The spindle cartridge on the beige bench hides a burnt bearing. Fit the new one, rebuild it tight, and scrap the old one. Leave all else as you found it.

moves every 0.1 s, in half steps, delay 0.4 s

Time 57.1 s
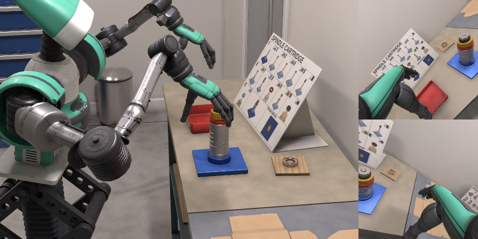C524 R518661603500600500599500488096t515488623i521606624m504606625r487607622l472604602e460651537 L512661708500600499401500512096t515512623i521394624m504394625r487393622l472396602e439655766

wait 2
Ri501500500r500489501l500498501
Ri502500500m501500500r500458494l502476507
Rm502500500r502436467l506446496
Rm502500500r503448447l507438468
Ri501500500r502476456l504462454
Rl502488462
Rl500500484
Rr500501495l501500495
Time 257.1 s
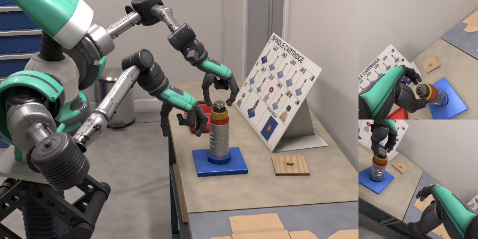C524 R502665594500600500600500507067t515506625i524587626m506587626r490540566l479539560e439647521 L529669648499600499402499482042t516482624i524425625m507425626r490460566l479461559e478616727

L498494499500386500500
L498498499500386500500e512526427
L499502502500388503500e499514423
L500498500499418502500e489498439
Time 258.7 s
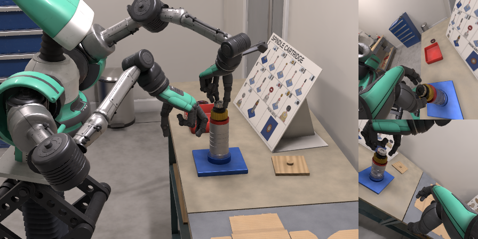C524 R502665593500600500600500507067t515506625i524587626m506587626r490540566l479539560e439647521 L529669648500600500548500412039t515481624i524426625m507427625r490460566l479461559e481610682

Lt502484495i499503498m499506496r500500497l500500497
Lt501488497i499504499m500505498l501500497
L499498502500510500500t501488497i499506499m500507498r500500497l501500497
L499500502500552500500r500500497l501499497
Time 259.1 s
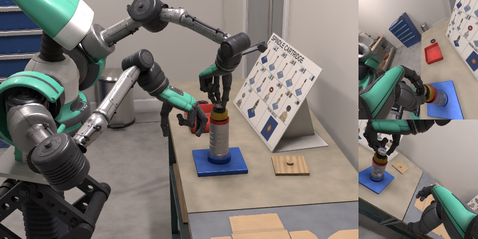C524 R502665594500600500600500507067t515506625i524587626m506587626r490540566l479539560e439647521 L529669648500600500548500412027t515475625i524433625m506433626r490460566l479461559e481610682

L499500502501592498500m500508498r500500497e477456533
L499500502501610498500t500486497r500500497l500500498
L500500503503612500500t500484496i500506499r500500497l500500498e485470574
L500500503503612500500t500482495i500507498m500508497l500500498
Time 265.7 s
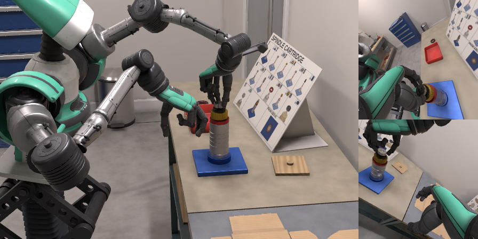C524 R502665594500600500600500507067t515506625i524587626m506587626r490540566l479539560e439647521 L529669648500600500548500412027t515475625i524433626m506433626r490460566l478460559e481610683

L500500500500514500500r500500497l501499497
L499500502501556498500i498509498m499511496r500500497
L499500502501594498500i498509498l501500498e476454535
L500500503503610500500r500500497l500500498
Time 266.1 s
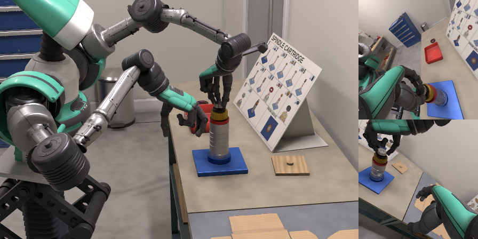C524 R502665594500600500600500507067t515506625i524587626m506587626r490540566l479539560e439647521 L529669648500600500548500412026t515474624i524434625m506434625r490459565l478460559e481610683

L500502503503614500500e484470572
L502502501500614500500t500481495m501508497r500500497l500500498
L502502501500612500500
L500502503501612498500t499481494r500499498l500499498
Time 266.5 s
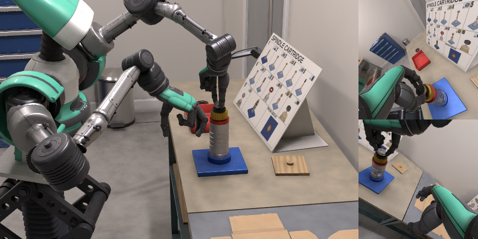C524 R502665593500600500600500507067t515506625i524587626m506587626r490540566l479539560e439647521 L529669648500600500501500400024t517474624i524434625m505435625r490460561l479460555e478605687

L502502501501612498500e483510605
L502502501502612501500
L500504503502612501500t498481494r499499499l500499499e484540604
L502504501500610500500
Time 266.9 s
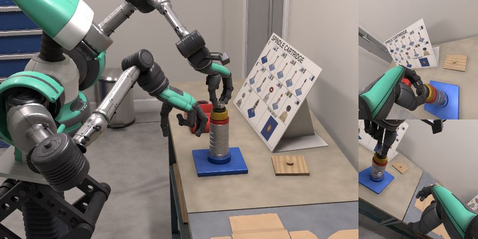C524 R502665594500600500600500507067t515506625i524587626m506587626r490540566l479539560e439647521 L529669648500600500424500435024t517474624i523435625m506435625r490460558l479460553e474600705

L502504501500608500500
L500504503499602502500t499482495r500499499e498560558
L502504501499596502500e512570539
L502504501499594502500e530594523
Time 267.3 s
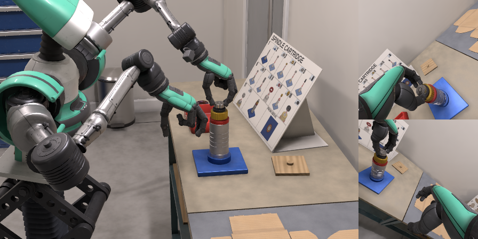C524 R502665594500600500600500507067t515506625i524587626m506587626r490540566l479539560e439647521 L529669648500600501400500503024t517473624i524434625m506435625r490459557l478459552e470605727

L503504503500596503500e543604502
Re498498499 L503506503500602503500
L503506503500608503500e547554453
Re499494502 L502504501500590503500
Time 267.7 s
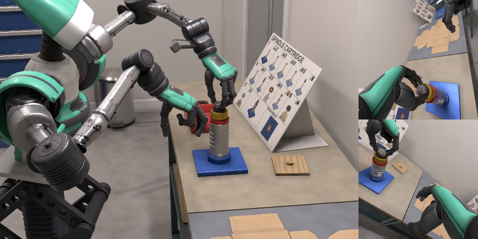C524 R502665594500600500600500507067t515506625i524587626m506587626r490540566l479539560e439647521 L529669648501600501438500578024t516473624i524434625m506434625r490458556l478458551e470618740

L502504501499548504500
hold
hold
hold
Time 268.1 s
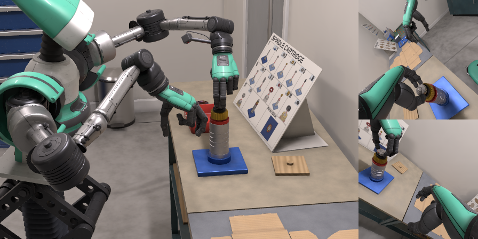C524 R502666593500600500600500507067t515506625i524587626m506587626r490540566l479539560e439647521 L529669648502600500509499600024t516473624i524434625m506434625r490457556l478458551e479634736

Lt499490498i499506499m500505499
Lt500499500i500501500m500501500
Lt500501500i500499500m500499500
L500504500t500501500i500498500m500498500
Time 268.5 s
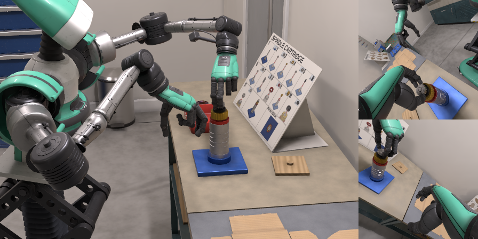C524 R502665594500600500600500507067t515506625i524587626m506587626r490540566l479539560e438646521 L529669648501600500521500598024t516473624i524434625m506434625r490457556l478458551e482635732

Lt500502500i500498500m500498500
Lt500502500i500498500m500498500
Lt500507500i500493500m500493500r500502502l500501501
Lt499506500r500502506l501502505
Li499496500r500500505l500501503
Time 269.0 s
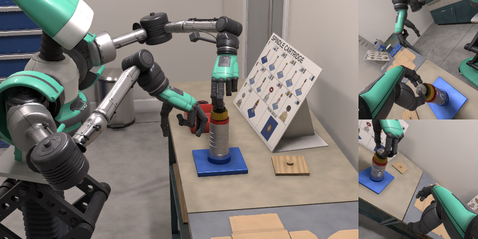C524 R502665593500600500600500507067t515506625i524587626m506587626r490540566l479539560e438646521 L529670648500600500521500598028t516475624i524431626m506432626r490457556l478458551e482636732

Lr500500503l501502505
Lr500500502l500501504
Lr500500502
L500498500500480500500r500500502
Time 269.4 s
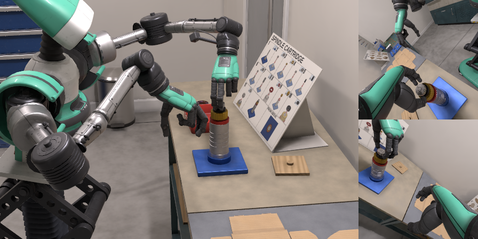C524 R502665594500600500600500507067t515506625i524587626m506587626r490540566l479539560e438646521 L529670648500600500521500598040t516481624i524425626m506426626r490460560l478460554e482636732

L499500502500434500500r500500502l501500501
L500500503500402500500r500500502l501500501
L499498502498396499500r500500502
L497498500498398499500
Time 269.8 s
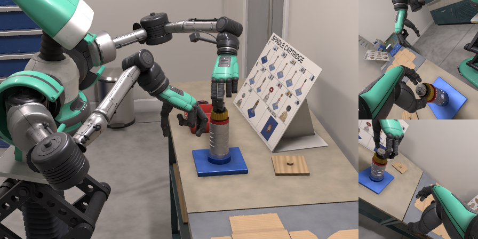C524 R502665594500600500600500507067t515506625i524587626m506587626r490540566l479539560e438646521 L529670648500600500519500598042t515482624i523425626m506425626r490459563l478461558e482636732

L498498499497400500500r500501501e481458507
L500498497498400499500
L500500497500396500500
L500500500500390500500e519452443
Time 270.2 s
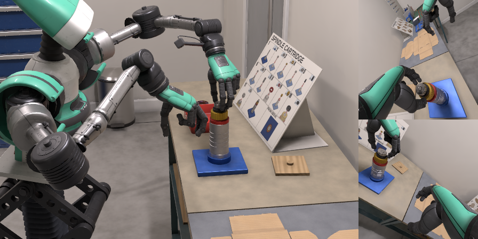C524 R502665594500600500600500507067t515506625i524587626m506587626r490540566l479539560e438646521 L529670648500600501452499588042t515482624i523425626m506425626r490459565l479461559e476632741

L500498500501386498500
L500496500501384498500e528454404
L501498498503384500500
L500498500503386500500e524474393
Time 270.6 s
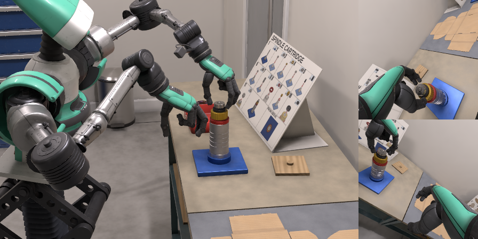C524 R502665594500600500600500507067t515506625i524587626m506587626r490540566l479539560e438647521 L529670648499600499405499530042t515482624i523425626m506425626r490460566l479461559e474623738

L498500499502386501500e506460390
L498498499502386501500e490452385
L498496499502386501500e495478394
L500494500500386500500
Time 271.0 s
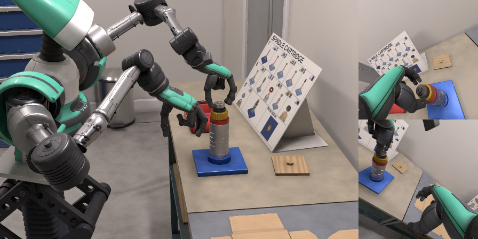C524 R502665593500600500600500507067t515506625i524587626m506587626r490540566l479539560e439647521 L529670648500600499415499447042t515482624i523425626m506425626r490460566l479461559e480615720

L500498500500386500500e508522428
L500502500502390501500e493510424
L501498498500426500500e487498447
L500494497498472499500
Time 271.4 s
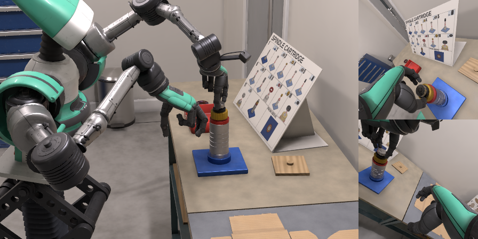C524 R502665593500600500600500507067t515506625i524587626m506587626r490540566l479539560e439647521 L529670648500600499484499401042t515482624i523425626m506425626r490460566l479461559e481608697

hold
hold
hold
hold
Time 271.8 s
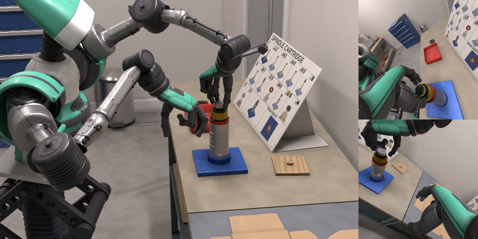C524 R502665593500600500600500507067t515506625i524587626m506587626r490540566l479539560e439647521 L529670648500600500548500412042t515482624i523425626m506425626r490460566l479461559e481610683

L500500500t500496501i500506500m500505500
Lt500490501i500511500m500511500
Lt500488500i500513500m500513500
Lt500489500i500507500m500506500
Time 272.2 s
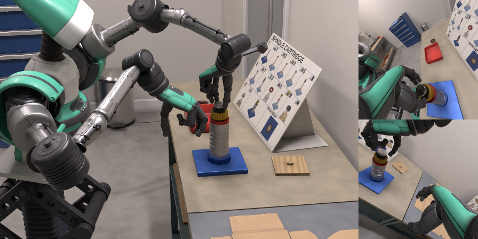C524 R502665594500600500600500507067t515506625i524587626m506587626r490540566l479539560e438647521 L529670648500600500548500412042t515482624i523425626m506425626r490460566l479461559e481610682

Lt500495499i500504499m500503499
Lt501482495i499509497m499508496r500500498l500500498
Lt503470488i498515494m499514493r500500497
Lt504465485i497518493m499517492l501500497
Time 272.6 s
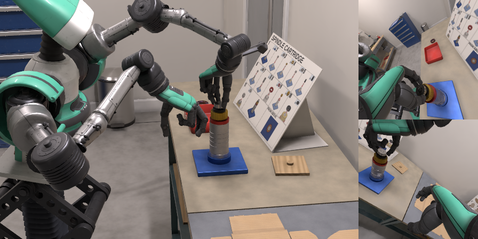C524 R502665594500600500600500507067t515506625i524587626m506587626r490540566l479539560e438647521 L529669648500600500548500412026t515475625i524434626m506433627r490460566l479461559e481610683

L499500502500518500500t502472489i498515495m500514494r500500497
L499500502500560500500t501477492i498512496m500512495r500500497l501499497
L499500502500598500500e478456539
L499500502503612500500t501475491i498513496r500500497l500500498
L499500502503612500500t502471489i498514495m500514494l500500498e483470574
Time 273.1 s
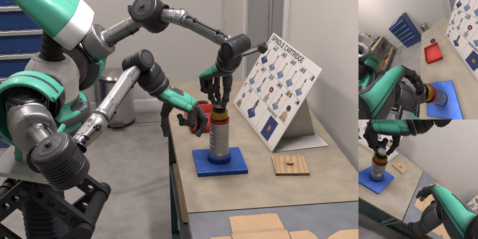C524 R502665594500600500600500507067t515506625i524587626m506587626r490540566l479539560e438647521 L529670648500600500548500412023t516472624i524435625m506434625r490460563l479461557e481610683

L499500502502612501500t502468488i498516495m500515494r500499497l500500498
L500500503500614500500t502466486m500516493l500499498
L499500504501614498500
L499502504501612498500r499499499l500499499e481512610
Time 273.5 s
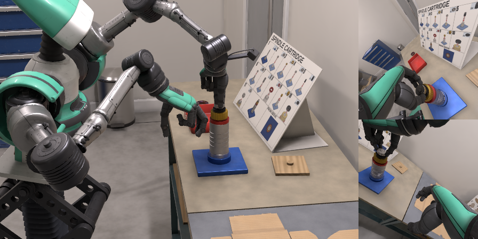C524 R502665593500600500600500507067t515506625i524587626m506587626r490540566l479539560e438647521 L529670648500600500487500401024t516473624i524435625m506434625r490460560l479460554e477602690

L500502503500612500500
L502502504499612502500e483540605
L502502504499610502500t502467487i496516494r500499499l500499499
L502502504500606500500
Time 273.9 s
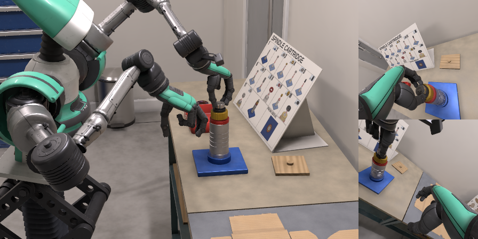C524 R502665593500600500600500507067t515506625i524587626m506587626r490540566l479539560e438647521 L529670648500600500416500445023t516473624i525436625m507434625r490459557l479459552e474600711

L502502504498600499500e498562558
L503502503497596500500e511570540
L503502503499596502500e530596523
L503502503499598502500e544606500
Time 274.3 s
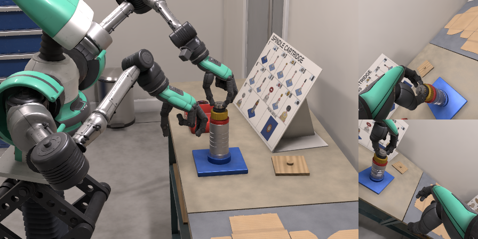C524 R502665594500600500600500507067t515506625i524587626m506587626r490540566l479539560e438647521 L529670648499600501403499526023t516473624i525435625m507434625r490459557l478459552e470608732

L503504503500602503500
L499504502500610503500t497468487i498518494m499514494r500499500
L497502500499588502500
L497502500499544502500t494468486i498519493
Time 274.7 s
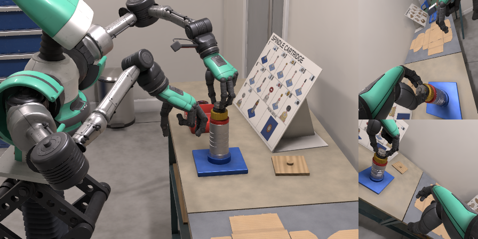C524 R502665594500600500600500507067t515506625i524587626m506587626r490540566l479539560e438646521 L529669648501600501447500585023t519473624i523435625m507435625r490458556l478458551e473624741

hold
hold
Lt492469487
Lt495484495i499510497m501507497
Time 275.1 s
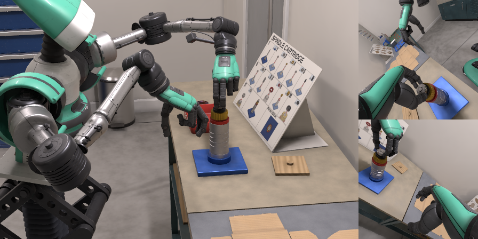C524 R502665593500600500600500507067t515506625i524587626m506587626r490540566l479539560e439647521 L530669648501600500516500599022t521472624i523434626m505436625r490457556l478458551e482636733

Lt501500500i500500501m500500501
Lt500501500i500499500m500499500
Lt500501500i500498500m500498500
Lt499501499i500498499m500498499
Lt499502500i500497500m500497500
